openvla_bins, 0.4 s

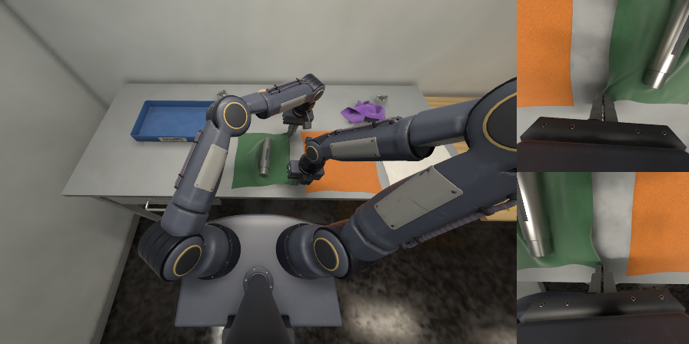R 142 38 656, -13 45 88, 99 6 11, 2. L 142 -174 762, -13 44 89, -99 -6 -12, 2. Base. Head 0 63. Camera 1489, 0 -45 -89

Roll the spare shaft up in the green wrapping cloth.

137 128 129 128 133 126 10 137 128 129 127 133 126 10 128 128 128 128 128
